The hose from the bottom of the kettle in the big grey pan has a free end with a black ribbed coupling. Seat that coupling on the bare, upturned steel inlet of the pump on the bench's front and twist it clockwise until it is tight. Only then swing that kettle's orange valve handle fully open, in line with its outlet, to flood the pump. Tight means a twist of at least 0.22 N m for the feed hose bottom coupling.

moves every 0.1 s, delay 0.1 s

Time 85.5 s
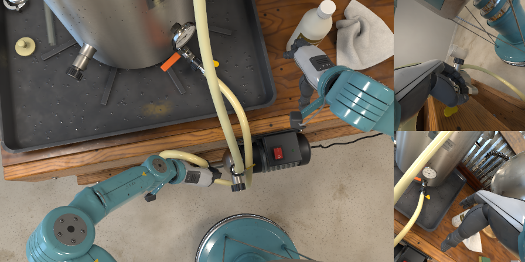C579 R552667309500600500482500598096t515488623i521606624m504606625e613664275 L504751268514593533404505528030t514476624i523435624m507427625e442651231

Lt498501499i500498500m500498500
Lt498501499i500498500m500497500
Lt500506500i500493501m500495500
Lt501507500i500490501m499497500
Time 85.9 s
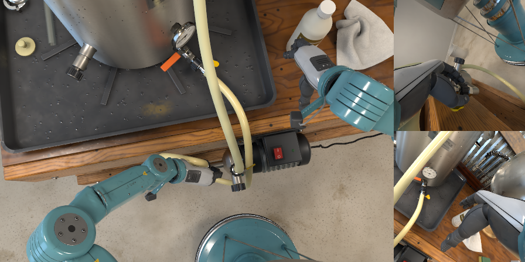C579 R552667309500600500482500598096t515488623i521606624m504606625e613664275 L504751269514593533404504528036t514478623i524431624m507423625e442651231

Lt501508501i500491501m499500500
Lt501507501i500496500
Lt500506501
hold
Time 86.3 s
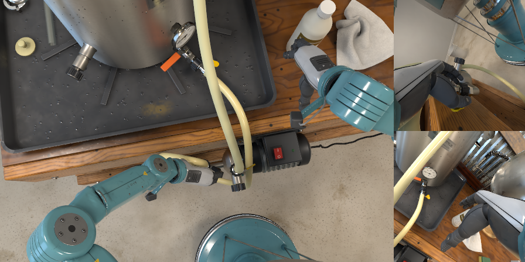C579 R552667309500600500482500598096t515488623i521606624m504606625e613664275 L504751269514593533404504528046t516484625i524423625m507423625e442651231

hold
hold
Lt499502500
Lt498501500
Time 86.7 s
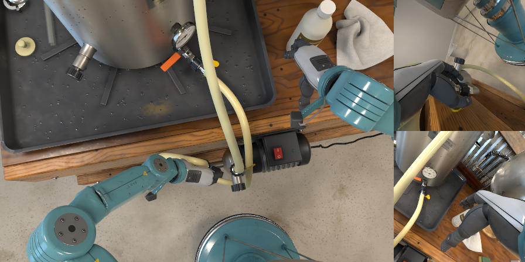C579 R552667309500600500482500598096t515488623i521606624m504606625e613664275 L504750269514593533404504528047t516485625i524423625m507423625e442651231

hold
hold
L501498504501501500500t498501499
L501496505503502500500t498500499
L499492502504501499500t497500499
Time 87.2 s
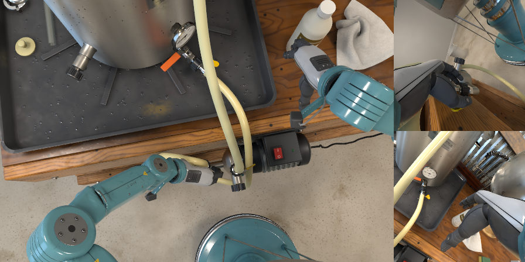C579 R552667309500600500482500598096t515488623i521606624m504606625e613664275 L505750269514593534404504529046t517485624i524423625m507423625e442651231

L497490498503500499500
L495489496504500499500t495501500
L495490496506501499500
L496489498510502497500t493503500
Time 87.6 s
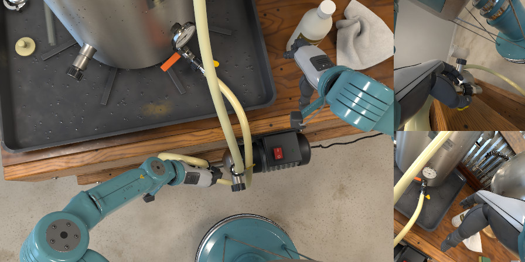C579 R552667309500600500482500598096t515488623i521606624m504606625e613664275 L503747268516591538405504530042t519481624i524423625m507423625e438651227

L496489499515502496500t491505500
L496489500517503496500t488506500
L497490503518504496500t485508500
L498491506518505496500t483509500
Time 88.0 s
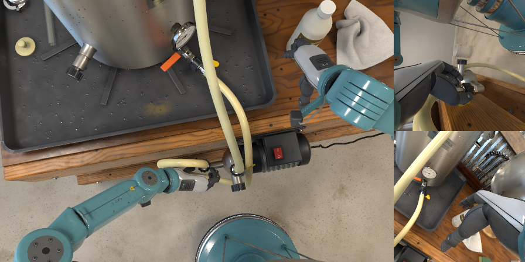C579 R552667309500600500482500598096t515488623i521606624m504606625e613664275 L503746268525581553407506535040t525478624i524423625m507423625e429660217

L498493508517507496500t482510499
L498493509514508497500t480510499
L499493509511507499500t479511499
L499492508508504501500t477511499
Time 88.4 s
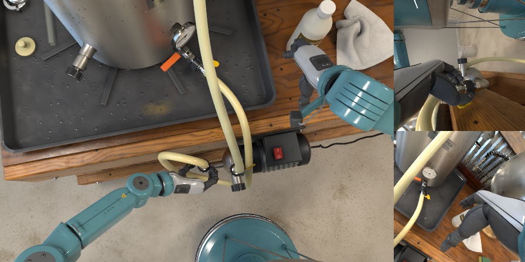C579 R552667309500600500482500598096t515488623i521606624m504606625e613664275 L503746269537568563411507545042t526480624i524423625m507423625e427669211

Lt474511498
L499491506504500502500t473512498
Lt471512497
Lt469513497
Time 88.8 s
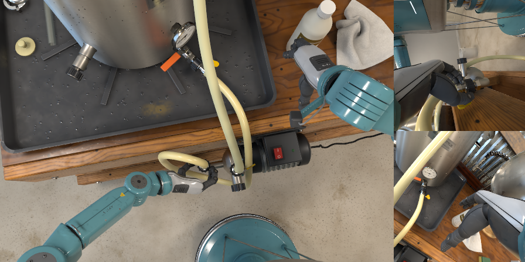C579 R552667309500600500482500598096t515488623i521606624m504606625e613664275 L503746270539566564412507547042t526480624i524423625m507423625e427670211

Lt468513496
hold
L499490506501499503500t467513496
L499488505496496506500t467513495
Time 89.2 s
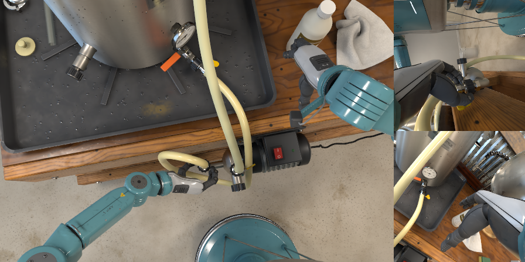C579 R552667309500600500482500598096t515488623i521606624m504606625e613664275 L503747270539566564412507547043t523482624i524423625m507423625e427670211

L499487503491494509500t467513495
L498486501489493510500t466513494
L497485501490493510500
L497485502493494509500
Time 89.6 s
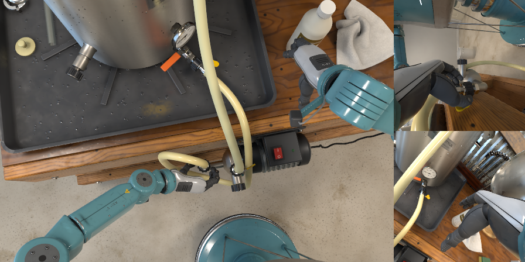C579 R552667309500600500482500598096t515488623i521606624m504606625e613664275 L504747268529580553408509538045t518483624i524423625m507423625e430660218

L497485502496496508500
Lt473513494
L497484504503498505500
Lt476513495
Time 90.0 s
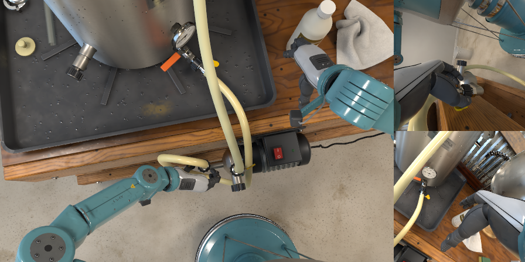C579 R552667309500600500482500598096t515488623i521606624m504606625e613664275 L503748267524586545406508534045t515483625i524423625m507423625e433657221

Lt477514495
Lt478514495
Lt478514495
Lt479514495
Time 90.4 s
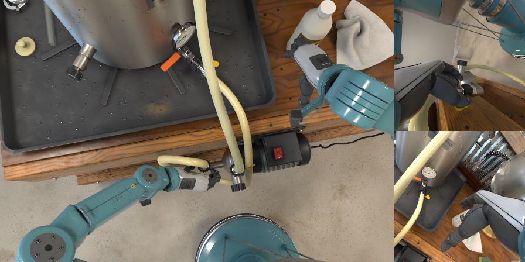C579 R552667309500600500482500598096t515488623i521606624m504606625e613664275 L503747267524586545406509533045t517483625i524423625m507423625e433657222

Lt481514496
Lt482514496
L496486504t484514496
Lt484514496
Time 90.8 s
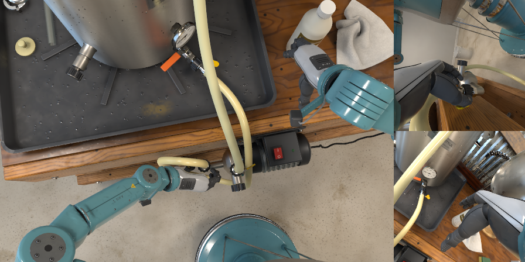C579 R552667309500600500482500598096t515488623i521606624m504606625e613664275 L504747267524586545406508533045t520483624i524423625m507423625e433656221

Lt480513496
Lt480513496
Lt482513497
Lt483512497
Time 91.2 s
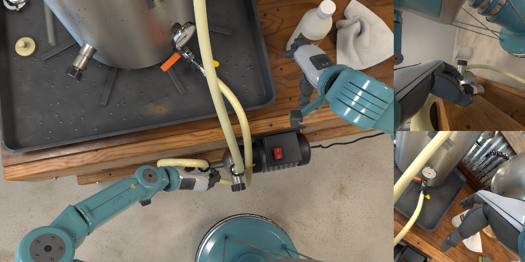C579 R552667309500600500482500598096t515488623i521606624m504606625e613664275 L503747267523586546406508533044t522482623i524423625m507423625e433656221

Lt484512497
Lt486513497
Lt486512497
Lt486513498
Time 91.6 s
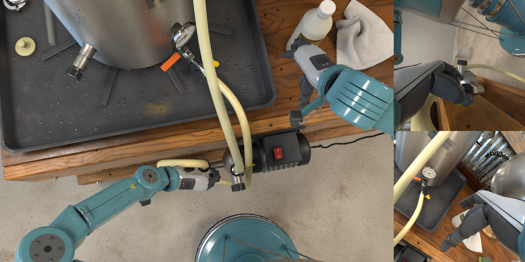C579 R552667309500600500482500598096t515488623i521606624m504606625e613664275 L503747268523586546406508533043t524481622i524423625m507423625e433656221

Lt486513498
hold
hold
Lt485513499
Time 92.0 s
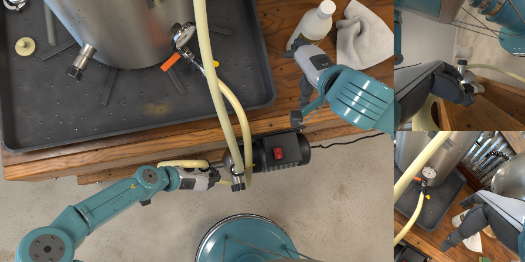C579 R552667309500600500482500598096t515488623i521606624m504606625e613664275 L503747268523585546406507533043t525482622i524423625m507423625e432656221

Lt486512499
Lt484512499
Lt490507499
Lt492500499
